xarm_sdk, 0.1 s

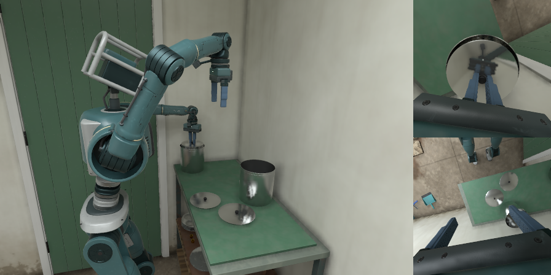R 408 -88 1385, 0 0 -100, 0 100 0, 110. L 441 580 1007, 1 -1 -100, -78 62 -1, 16. Base. Camera 129 -997 1536, 24 92 -30, 97 -24 2
right.set_servo_cartesian([407.5, -88.1, 1384.9, -179.9, -0.1, 180.0])
right.set_gripper_position(850)
left.set_servo_cartesian([440.8, 579.6, 1007.2, -179.4, 0.0, -128.4])
left.set_gripper_position(120)
base.move(0.0, 0.0, 0.0)

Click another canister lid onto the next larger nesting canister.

right.set_servo_cartesian([406.7, -89.1, 1385.0, -180.0, 0.0, 180.0])
left.set_servo_cartesian([440.2, 578.4, 990.0, -179.6, 0.0, -128.4])
left.set_gripper_position(3)
